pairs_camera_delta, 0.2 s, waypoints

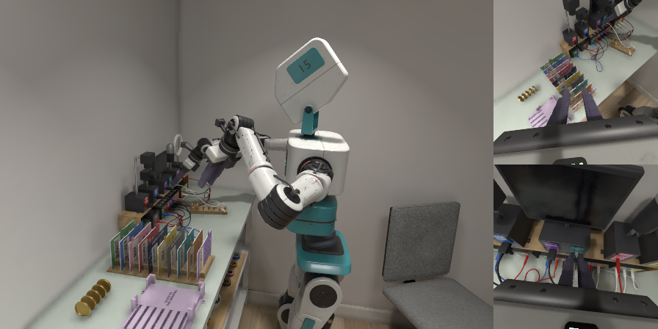R -368 92 1741, -64 71 31, 16 -28 95, 10. L -136 59 1154, -47 65 60, 67 -18 72, 30. Base. Camera 767, 5 -96 -29

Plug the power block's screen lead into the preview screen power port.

R: position x=+2 y=+1 z=+0 rotation rx=+0.1 ry=+0.0 rz=-0.1 grip=-9 | L: position x=-1 y=+0 z=+0 rotation rx=+0.0 ry=+0.0 rz=-0.1 | base forward=+0 left=+0 turn_left=+0.0
